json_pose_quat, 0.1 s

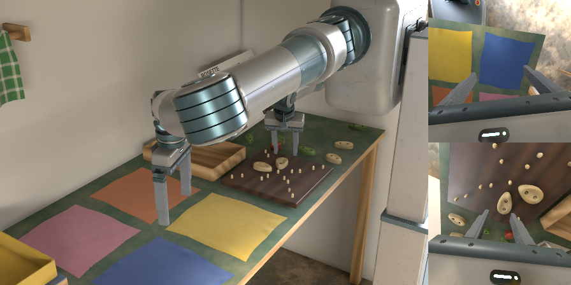R 379 -198 77, 10 -33 -94, 95 31 -1, 57. L 337 473 222, 0 0 -100, -27 96 0, 128. Base. Camera -358 1290 890, 52 -74 -43, -82 -57 -2
{"right": {"position": [0.379, -0.198, 0.077], "rotation": [0.140, 0.576, 0.798, -0.107], "gripper": 0.057}, "left": {"position": [0.337, 0.473, 0.222], "rotation": [0.001, -0.134, 0.991, -0.001], "gripper": 0.128}, "base": [0.000, 0.000, 0.000]}

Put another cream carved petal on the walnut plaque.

{"right": {"position": [0.359, -0.227, 0.078], "rotation": [0.114, 0.509, 0.849, -0.088], "gripper": 0.058}}
